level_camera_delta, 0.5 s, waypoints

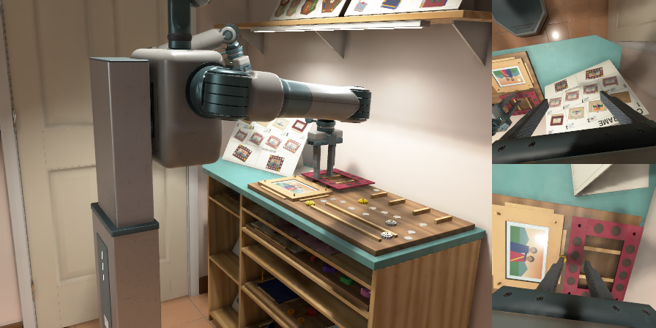R 293 467 1670, 0 100 0, 87 0 49, 50. L 3 210 1917, 26 95 14, -49 0 87, 128. Base. Camera 524, 0 25 97, 100 -2 0

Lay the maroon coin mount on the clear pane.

R499512500 L500500500 B500500500
